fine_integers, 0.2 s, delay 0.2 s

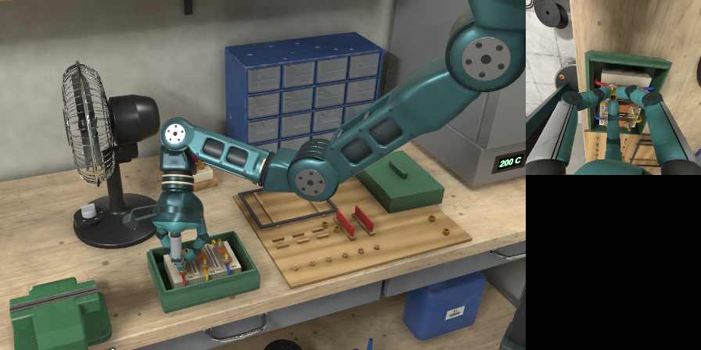R 517 191 85, 0 -1 -100, 54 -84 1, 10, tips 0 -13 152, 11 6 152, -12 7 152. Base. Camera -112 836 833, 48 -70 -53, -82 -57 2
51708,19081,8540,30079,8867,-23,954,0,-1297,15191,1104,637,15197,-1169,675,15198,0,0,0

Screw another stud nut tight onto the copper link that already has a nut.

51726,19098,7902,30076,8872,-28,0,0,-713,14929,258,169,14749,-370,233,14748,16,1,1
